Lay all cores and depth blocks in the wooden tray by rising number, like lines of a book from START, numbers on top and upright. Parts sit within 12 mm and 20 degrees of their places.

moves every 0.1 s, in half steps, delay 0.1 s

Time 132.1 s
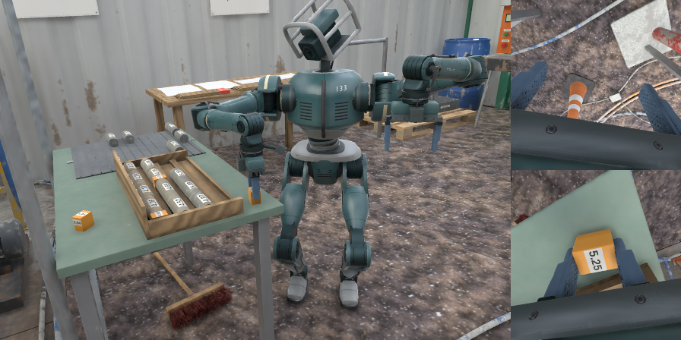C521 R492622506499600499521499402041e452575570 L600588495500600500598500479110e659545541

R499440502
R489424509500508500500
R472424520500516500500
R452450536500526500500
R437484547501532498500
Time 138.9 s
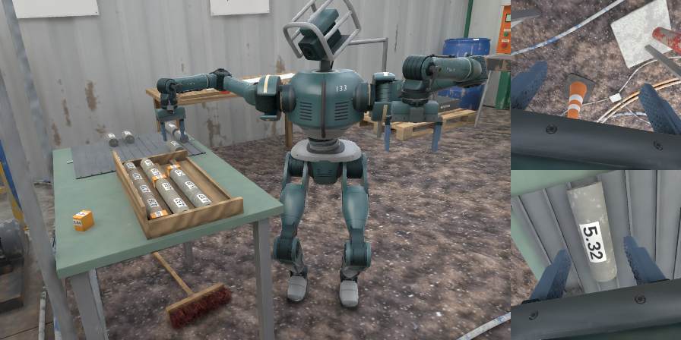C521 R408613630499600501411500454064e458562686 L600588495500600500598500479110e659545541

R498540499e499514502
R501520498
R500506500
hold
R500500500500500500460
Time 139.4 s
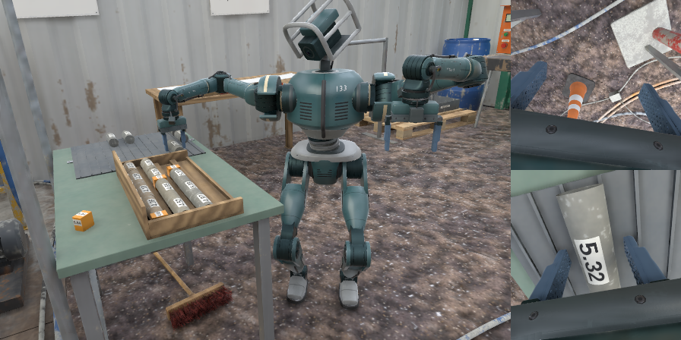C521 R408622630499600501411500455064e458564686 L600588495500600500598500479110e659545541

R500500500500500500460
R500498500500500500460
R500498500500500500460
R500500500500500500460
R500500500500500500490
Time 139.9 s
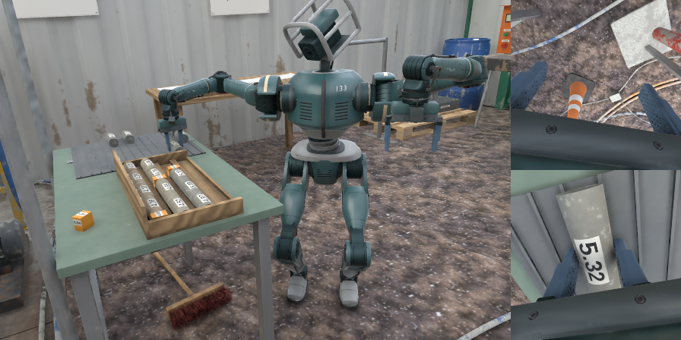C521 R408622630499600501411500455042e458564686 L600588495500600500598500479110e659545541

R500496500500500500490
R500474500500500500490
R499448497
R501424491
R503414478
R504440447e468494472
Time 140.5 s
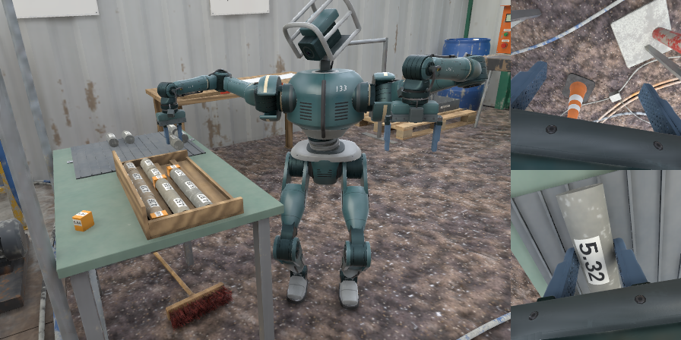C521 R408613629499600501411500455042e458562685 L600588495500600500598500479110e658545541

R505478417e451504455
R506496401e442506442
R507498399e442508435
R507498399
R506500401
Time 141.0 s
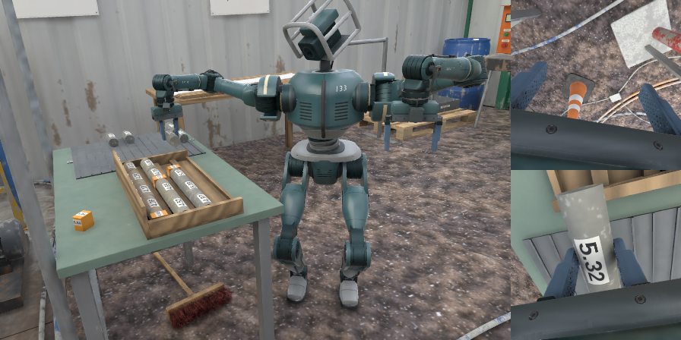C521 R409605608500600501411500455042e446562673 L600588495500600500598500479110e658545541

R506500401
R508498402
R507498411
R506498427
R503496456
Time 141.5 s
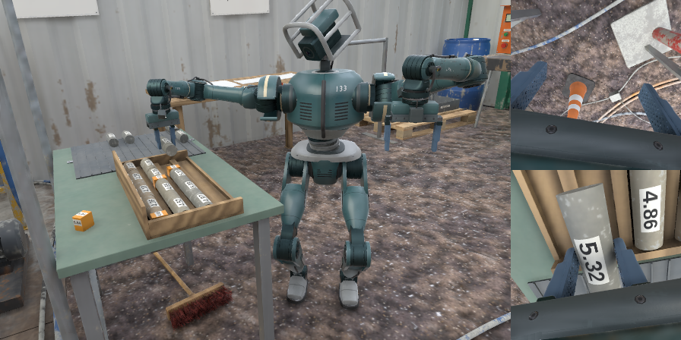C521 R411606582500600501411500455042e433567652 L600588495500600500598500479110e658545541

hold
R500498500499502502500
hold
hold
R502508501
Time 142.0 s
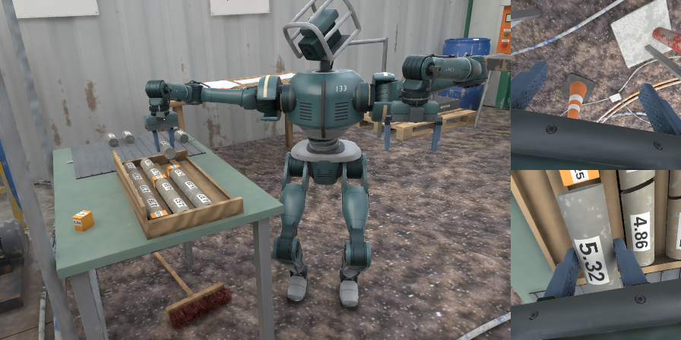C521 R412606576499600500410499456042e431569646 L600588495500600500598500479110e658545541

R502520501
R502540501
R501556503
R499554502
R500540500
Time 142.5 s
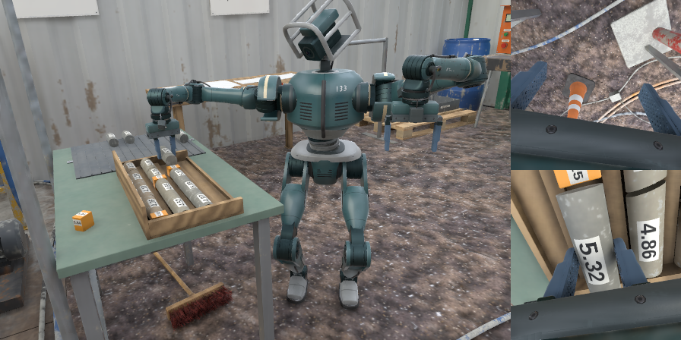C521 R412614576499600500410499455042e432568648 L600588495500600500598500479110e658545541

R500524500
R500514500500500500510
R500506500
hold
hold
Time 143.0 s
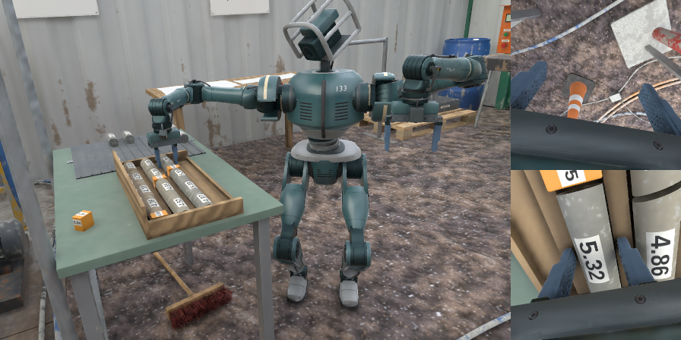C521 R412621576499600500411499455052e432567649 L600588495500600500598500479110e659545541

R500496500
R500472500
R499444504
R496428524
R492428548500500500512e511496531
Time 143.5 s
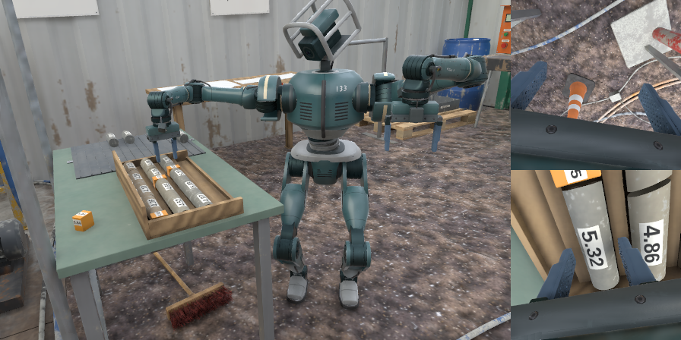C521 R411613577499600500411499455052e432567649 L600588495500600500598500479110e659545541

R489454577
R486484597
R483498604
R482500606
R482500606e550488569
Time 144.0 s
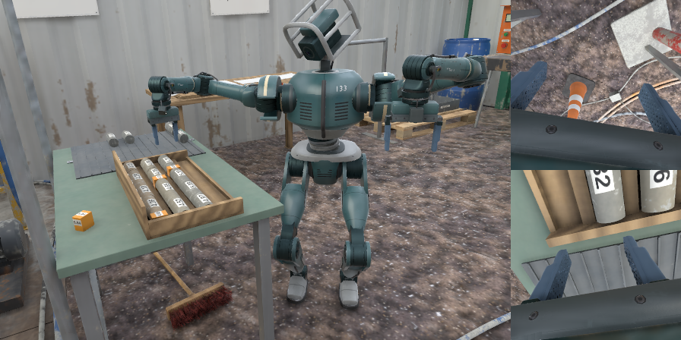C521 R408605600499600500411499455064e440563665 L600588495500600500598500479110e658545541

R482500606e550494562
R482500606e550494555
R482500606e551498550
R482500606
R482500606
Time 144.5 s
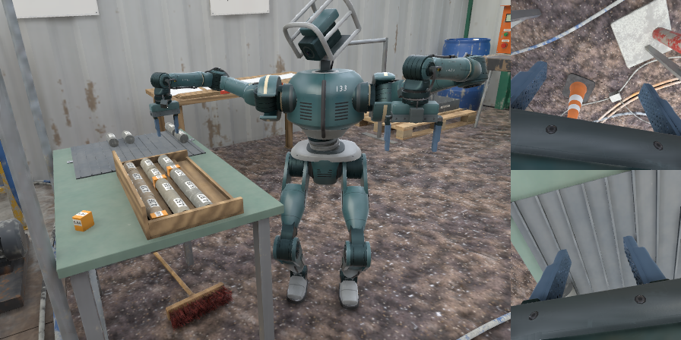C521 R403605629499600500411499455064e454560682 L600588495500600500598500479110e659545541

R482500606
R482500606
R482500606e529508522
R481498605
R482500606
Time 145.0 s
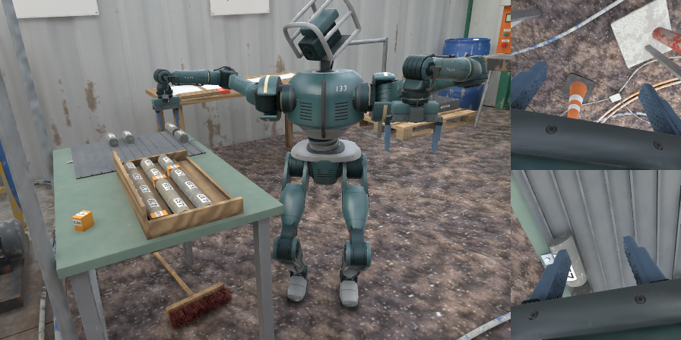C521 R398605658499600500411499455064e465561690 L600588495499600500598500479110e659545541

R482500606
R483500604
R481498605e500502500
R481498605e491506496
R482500603
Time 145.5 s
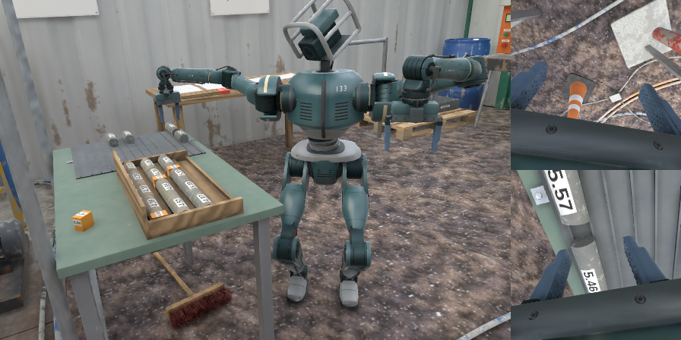C521 R393605687499600500411500455064e468561692 L600588495500600500598500479110e659545541

R483500594
R486500579
R491500547502498501500
hold
hold
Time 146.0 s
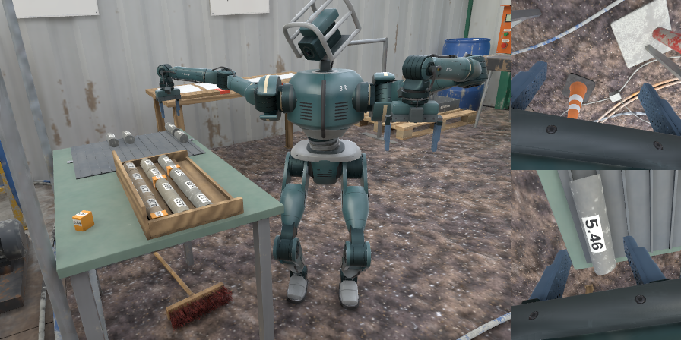C521 R390605707499600500411500455064e463561689 L600588495500600500598500479110e659545541

hold
R499522497
R499544497500502500500
R499560497
R499564497
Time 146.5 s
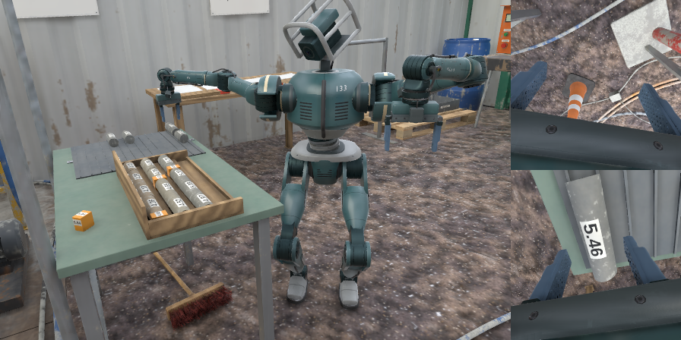C521 R390611706499600501411500455064e464563690 L600588495500600500598500479110e659545541

R500556500
R500540500
R500520500
R500506500
hold
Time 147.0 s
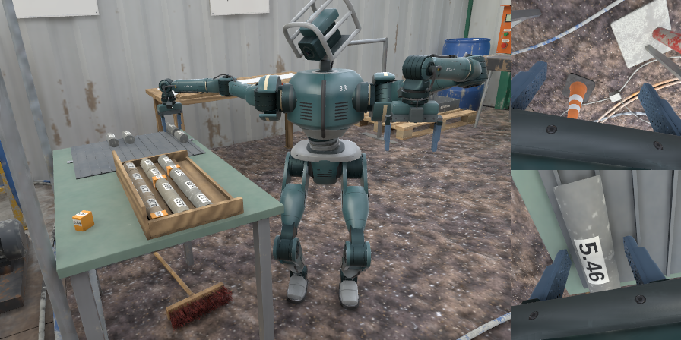C521 R390622706499600501411500455064e464569691 L600588495500600500598500479110e659545541

R500500500500500500460
R500500500500500500460
R500500500500500500460
R500500500500500500460
R500500500500500500460
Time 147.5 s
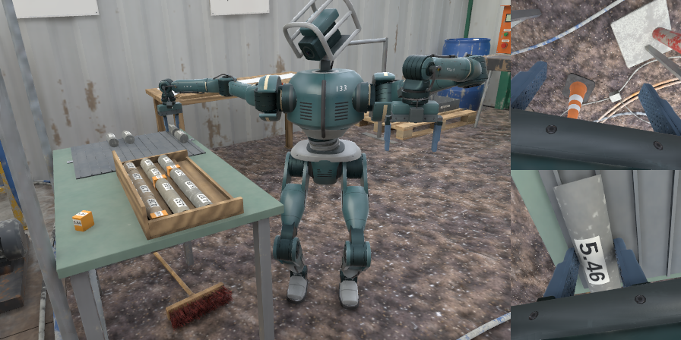C521 R390622706499600501411500455042e464569691 L600588495500600500598500479110e659545541

R500500500500500500490
R500494500500500500490
R500470500500500500490
R501440496e495476497
R505418482e501470498
R507416464e507464500
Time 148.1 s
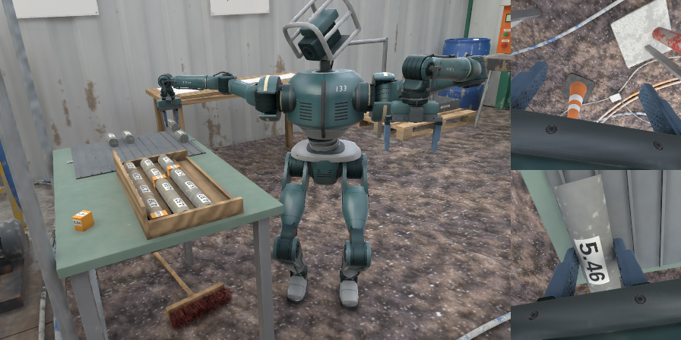C521 R390616706499600501411500455042e464567690 L600588495500600500598500479110e658545541

R517444435
R523480407
R525498394
R526500392
R528498393
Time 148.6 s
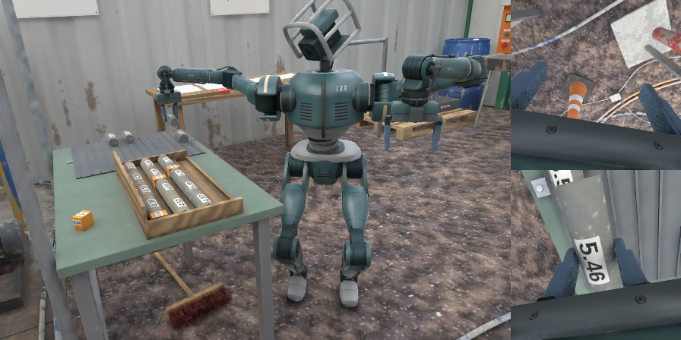C521 R395605684499600501411500455042e469561693 L600588495500600500598500479110e658545541

R528498393e494504498
R527498391498500499500
R529500392
R530500393
R530498393
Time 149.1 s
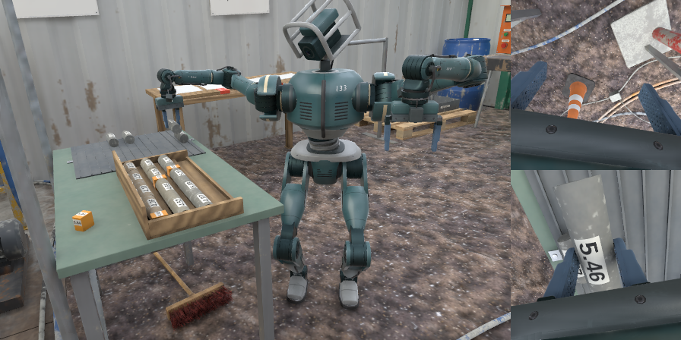C521 R403605655499600501410500455042e468561692 L600588495500600500598500479110e659545541

R532498394e467498478
R533498397e462504475
R533496397e458500470
R534496395500500500500e452496461
R535498396e451498458
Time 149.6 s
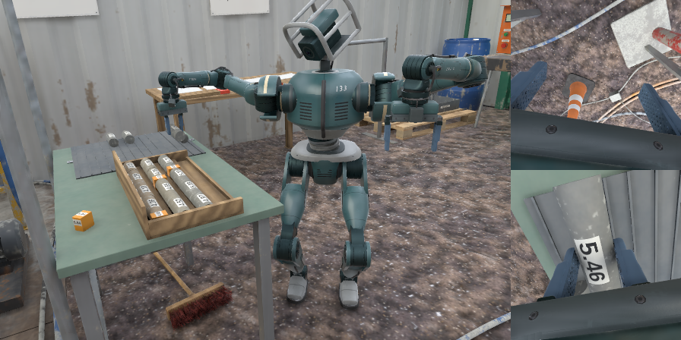C521 R411605626499600501410500455042e459560686 L600588495500600500598500479110e658545541

R536498399e448502451
R536498399e446508445
R539498398
R539498398
R539498398
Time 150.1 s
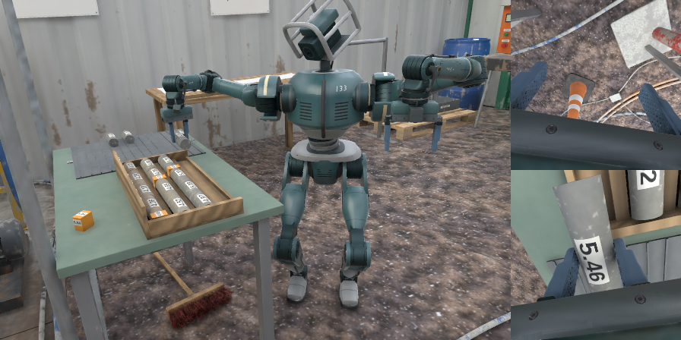C521 R422605599499600501410500455042e445561671 L600588495500600500598500479110e658545541

R540498400
R540496400
R542496401
R543498399
R545498400
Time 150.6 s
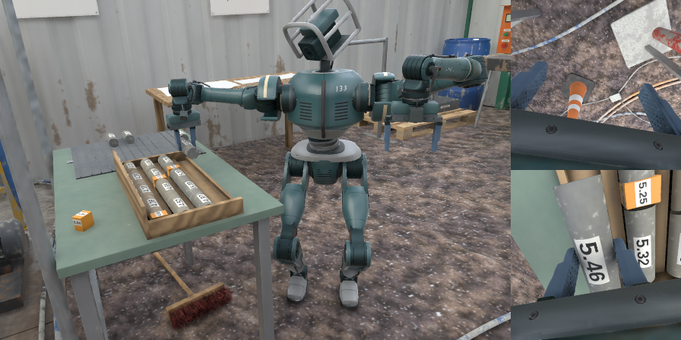C521 R433605571500600501410500456042e431568647 L600588495500600500598500479110e659545541

R545498400
R547498401e499536382
R548498402e509520386
R549498401e515498395
R549496401e520482405
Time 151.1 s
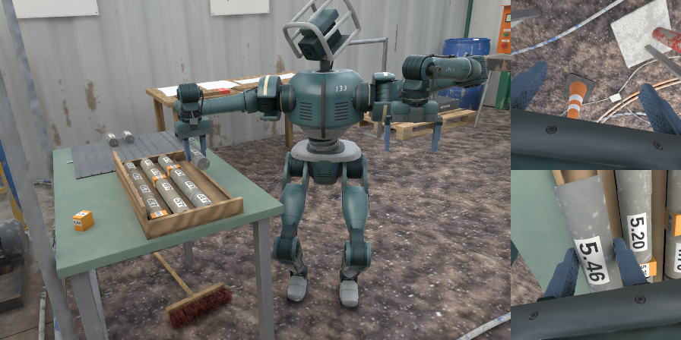C521 R444605547500600501410500456042e429578615 L600588495500600500598500479110e659545541

R550496403e525468408
R550498406e532462413 Le498500499
R552498405e540466414 Le502502501
R552496405e548476414
R547498411
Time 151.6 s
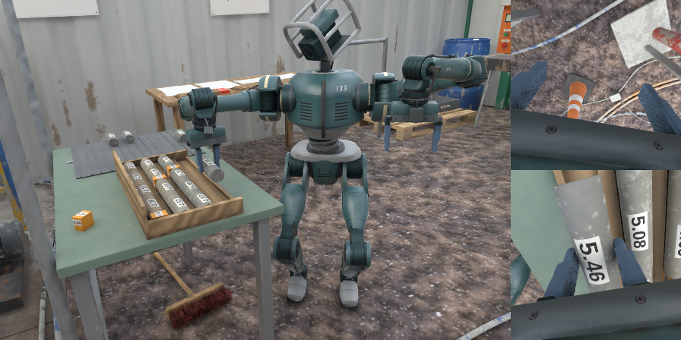C521 R459605518499600501410500456042e437571589 L600588495500600500598500479110e658545541

R540498426
R523498458
R507498486
hold
R499498502500500500500
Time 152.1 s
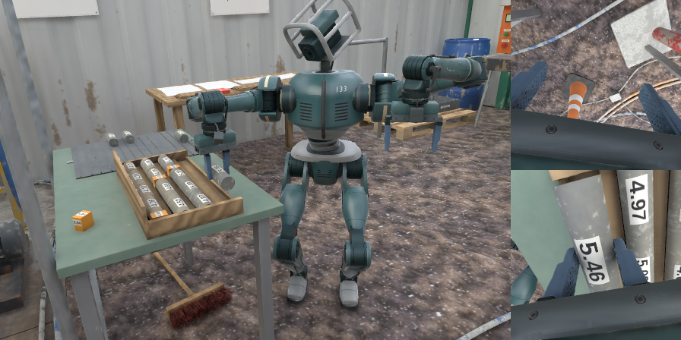C521 R466605505499600500410500456042e447569575 L600588495500600500598500479110e658545541

R501500503
R501508503
R501522503
R500542500
R500558500
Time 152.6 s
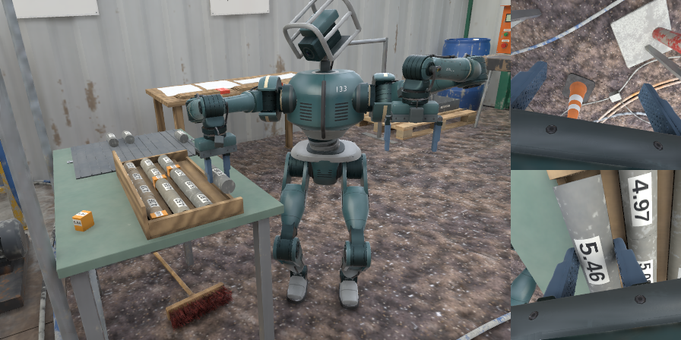C521 R466609505499600500410500456042e447570576 L600588495500600500598500479110e658545541

R502554497
R504540493
R503524495
R501516498499500502510
hold
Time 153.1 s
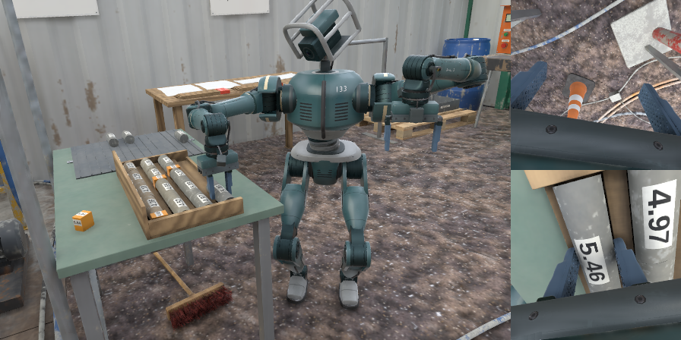C521 R467621504499600501410500456042e446576576 L600588495500600500598500479110e658545541

hold
R500500500
R500496500
R500472500
R501444503
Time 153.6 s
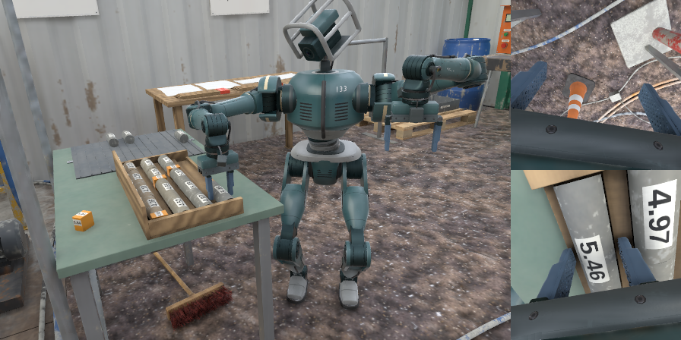C521 R467620504499600500410499456052e446576576 L600588495500600500598500479110e658545541

R494428523
R487430549500500500512
R477456578
R472484597
R471498605
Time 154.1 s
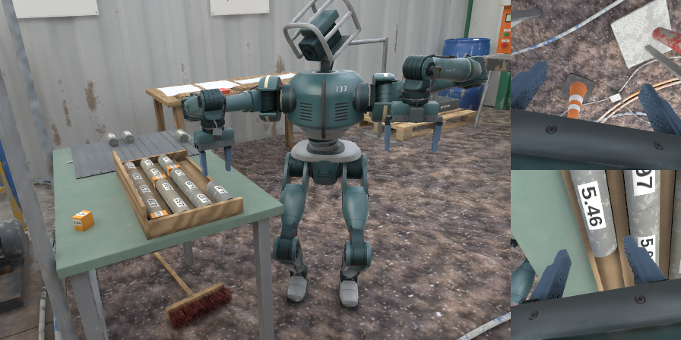C521 R463605517498600499410498456064e441570583 L600588495499600500598500479110e658545541

R472502607
R472502607
R474502608
R477502607
R477500607
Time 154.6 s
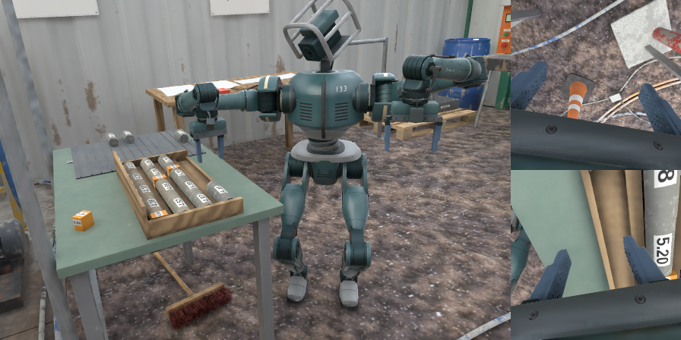C521 R456605545498600499410498456064e430572609 L600588495499600500598500479110e658545541

R478500608
R478500608
R481500608
R483500609
R483502609
